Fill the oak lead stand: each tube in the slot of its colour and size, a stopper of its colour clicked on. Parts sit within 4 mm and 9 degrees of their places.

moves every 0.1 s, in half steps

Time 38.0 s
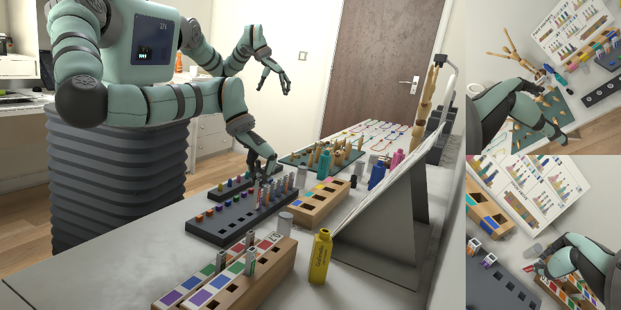C517 R524564424501600500583499444000t513530604i514548605m506536554e440523399 L541528558500600500409500541080t513510603i518411604m503410605e495521628

R516484391499502498500
R516486391498502497500
R516486391
R515488396
R511494414496502498500
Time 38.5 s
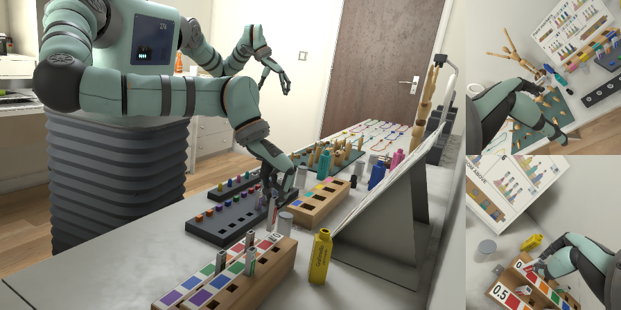C517 R529561394502600499582498443000t513530604i514548605m506538553e435516393 L541528558500600500409500541080t513510603i518411604m503410605e495521628

R508502435
R503506465
R500506490
hold
hold
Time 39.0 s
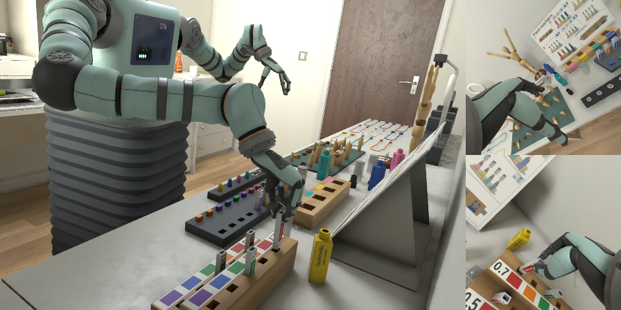C517 R530562385502600497582497442000t513530604i514548605m506538553e435515393 L541528558500600500409500541080t513510603i518411604m503410605e495521628

R497498502
hold
R498498501
R498500501
R497502502502502499500
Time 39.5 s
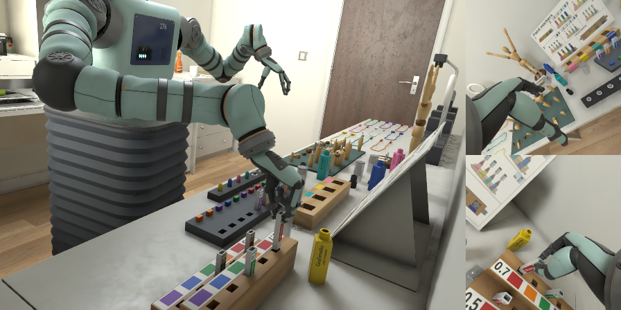C517 R530563385502600497581496442000t513530604i514548605m506538553e435515393 L541528558500600500409500541080t513510603i518411604m503410605e495521628

R496504501
R497504500
R498506501
R498506501
hold
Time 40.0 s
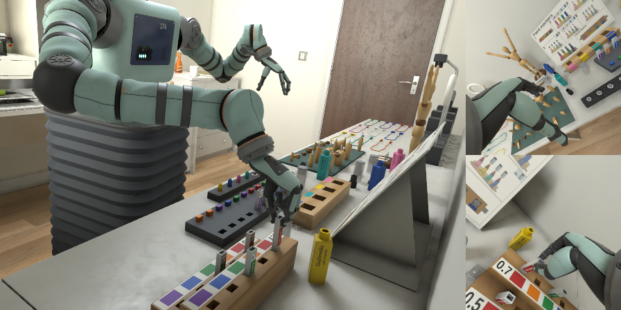C517 R530565385503600498581497442000t513530604i514548605m506538553e435516393 L541528558500600500409500541080t513510603i518411604m503410605e495521628

R498500501
Rt502510497i501491497
hold
hold
R497504500501502502500
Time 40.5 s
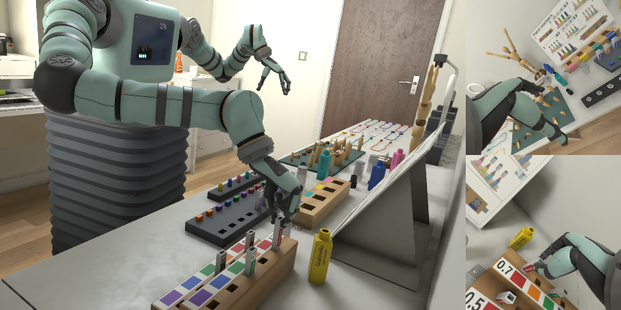C517 R530565385502600498581497441000t513531604i513549605m506537553e435517394 L541528558500600500409500541080t513510603i518411604m503410605e495521628

R497512500
R499516498502502503500
R500516500504502502500t501507498i501493498
R500510500t500502499i500497499
R497504500t500499500i500501500
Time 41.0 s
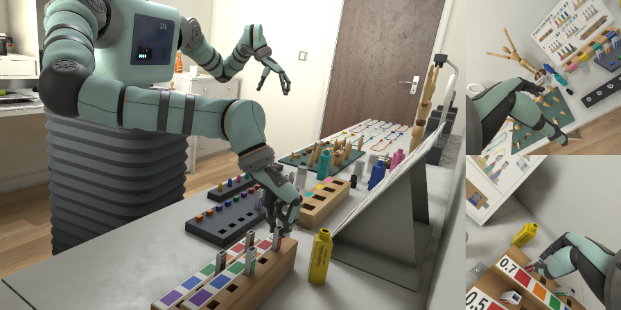C517 R530570385501600500580499440001t513530604i513549605m506537553e436518395 L541528558500600500409500541080t513510603i518411604m503410605e495521628

Rt500499500i500501500
R498494501t500498500i500502500
R498484501t500498500i500502500
R498472504t500497500i499503500
R497458522t500497500m500499502e504480492
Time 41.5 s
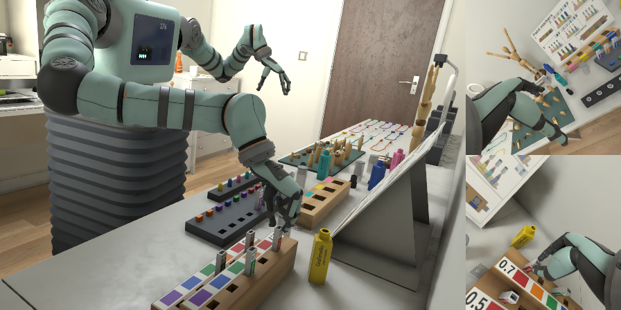C517 R530566386501600500580499440005t513527604i513553605m506537553e436517394 L541528558500600500409500541080t513510603i518411604m503410605e495521628

R496452547t500497500i500502500m500500504
R494468576498498501500m500498505
R493492600i500501500m500500506
R494508609501498502500m500500504
R493514607m500501504
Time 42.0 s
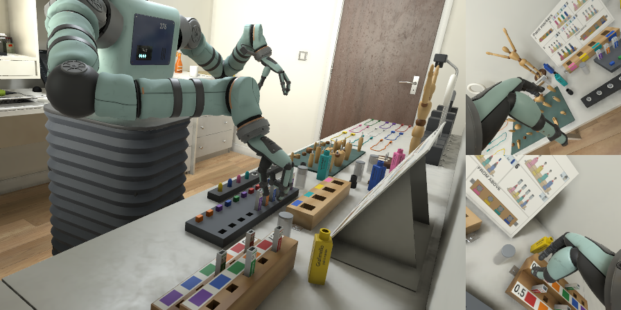C517 R529562410500600499581499441008t513525604i513554605m506536560e439518396 L541528558500600500409500541080t513510603i518411604m503410605e495521628

R493516607500496500500m500500502
R493518607m500500502
R493518607503498500500
R492520603503498500500e533530542
R493520585
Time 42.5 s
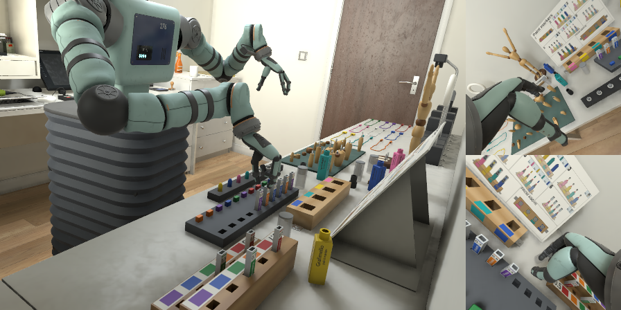C517 R528568439501600500582500443008t513525604i513555605m506536562e447528406 L541528558500600500409500541080t513510603i518411604m503410605e495520628

R494518561500498500500
R495514532
R496510508
R497504500
hold
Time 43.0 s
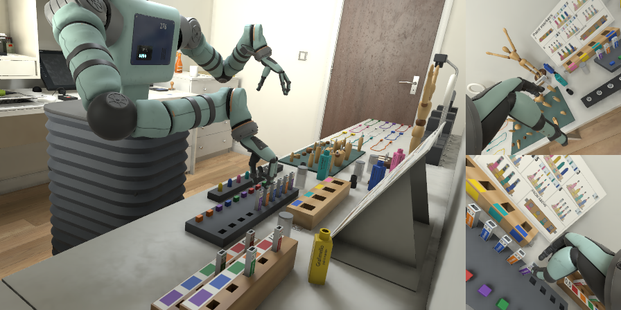C517 R528572445500600500583500444008t513525604i513555605m506536562e449532411 L541528558500600500409500541080t513510603i518411604m503410605e495521628

hold
R498506497
R498514497t500501501i500497500
R498518497t500503500i501495500
R499520498t500504500i501494500
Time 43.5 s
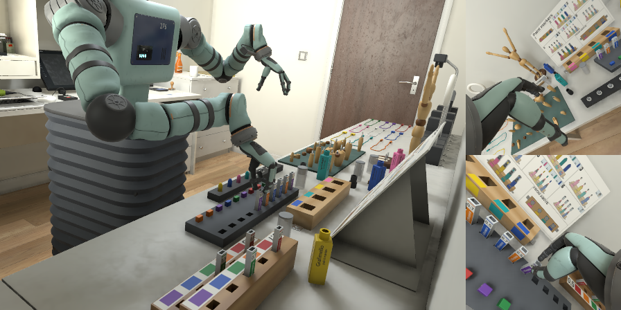C517 R528575444500600500583500444005t513526604i513551606m506536562e449532411 L541528558500600500409500541080t513510603i518411604m503410605e495521628

R499514498t500505500i501494500
R497506500t500504500i500494500
Rt500501500i500498500
Rt500504499i500495498
R497498500501500502500t501508497i502491496m500500498
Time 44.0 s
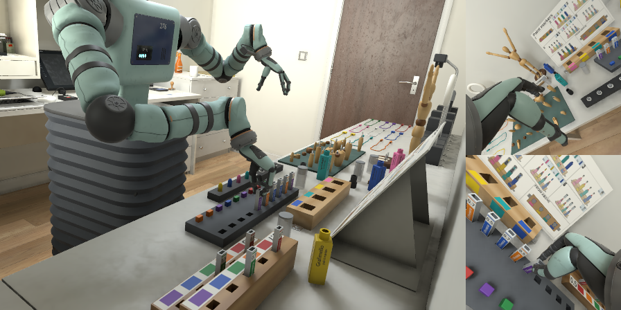C517 R527577444500600500583500444001t513528605i513547606m506536562e448533411 L541528558500600500409500541080t513510603i518411604m503410605e495521628

Rt501511496i502489495m500500497
Ri502490496
Rt501511496i502490496m500500497
Rt501511497
R499488498m500500497
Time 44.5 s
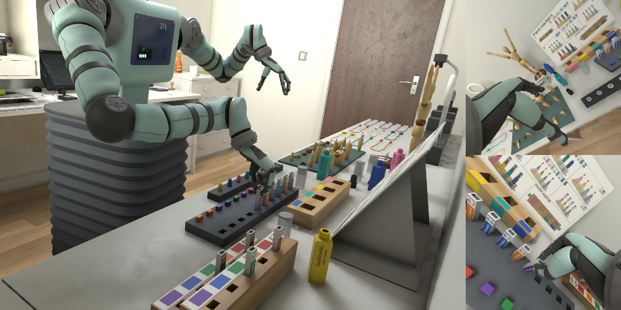C517 R527577444499600500583501444000t513529604i515547605m506537558e448533411 L541528558500600500409500541080t513510603i518411604m503410605e495521628

R499478498
R497466500
R496454495m500500497
R487452467e490476472
R475460436e470468452
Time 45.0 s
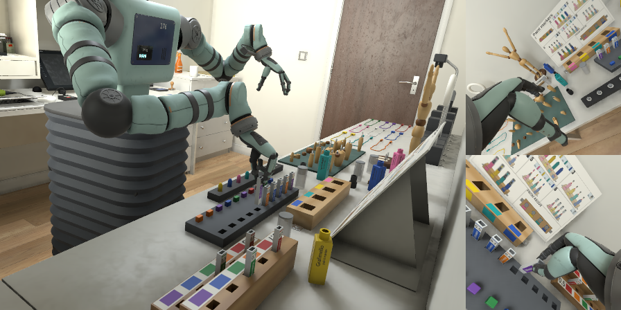C517 R526567440500600500583500444000t513529604i515547605m506537554e448530408 L541528558500600500409500541080t513510603i518411604m503410605e495521628

R466476415500502500500e449470446
R461490403m500501499e438470447
R462496400
R460500401
R460500401
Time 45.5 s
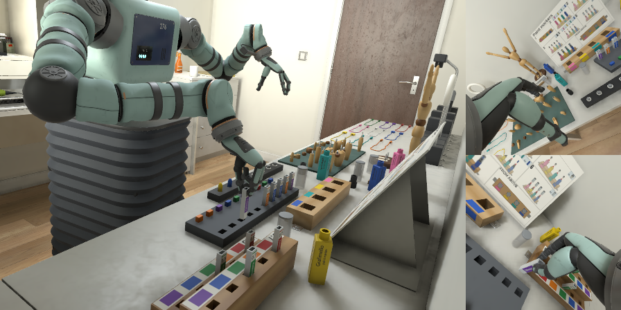C517 R516566413500600501582501443000t513529604i515547605m506538553e431521394 L541528558500600500409500541080t513510603i518411604m503410605e495521628

R463500402497502500500
R463500402
R462500400
R461500403
R461500403t502511496
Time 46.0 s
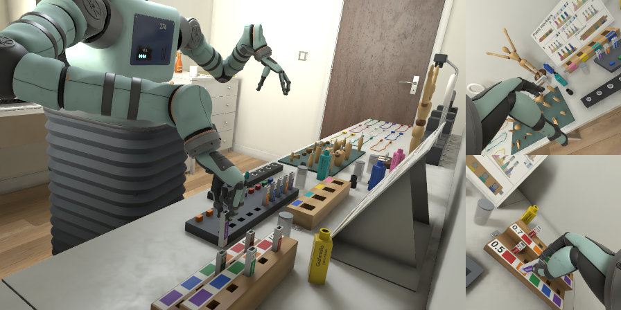C517 R505566386500600500582500442000t513529604i515547605m506538553e415512388 L541528558500600500409500541080t513510603i518411604m503410605e495521628

R461500403
R461500403498502501500
R463500402
R464502406
R470506424e490482497
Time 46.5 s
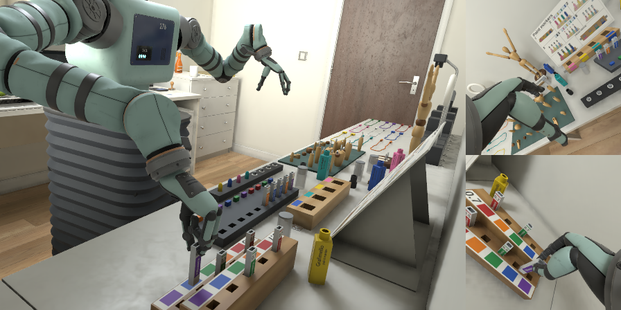C517 R496567360499600499581500442000t513530604i515547605m506538553e406504386 L541528558500600500409500541080t513510603i518411604m503410605e495521628

R478508446
R488508472
R494508492
R498504501
hold
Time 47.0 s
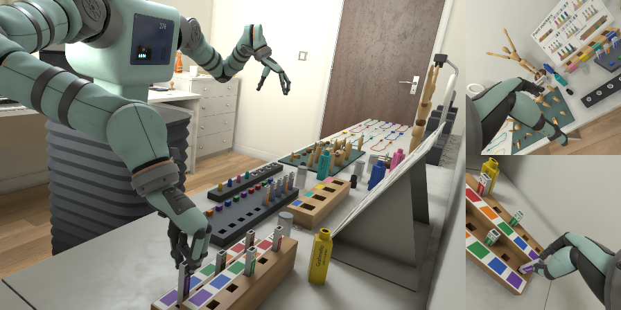C517 R493570354499600499581500442000t513530604i515547605m506538553e406504386 L541528558500600500409500541080t513510603i518411604m503410605e495521628

Rt503510497
hold
hold
R498496501499506498500
R497496500499510498500
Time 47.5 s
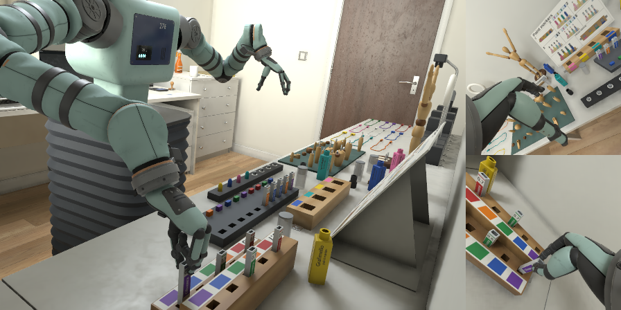C517 R493570354500600499579499439000t514529604i515547605m506538553e406504386 L541528558500600500409500541080t513510603i518411604m503410605e495521628

R497498502500506500500
R497500502
R498502501
R498504501
R498504501
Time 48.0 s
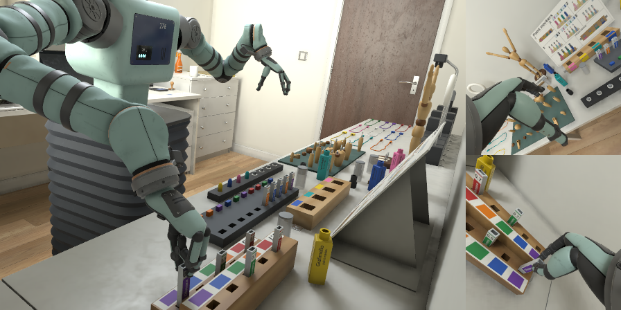C517 R493571354499600499579500438000t514529604i515547605m506538553e406505386 L541528558500600500409500541080t513510603i518411604m503410605e495521628

R498504501
R500502503
hold
hold
hold
R497504500500498500500
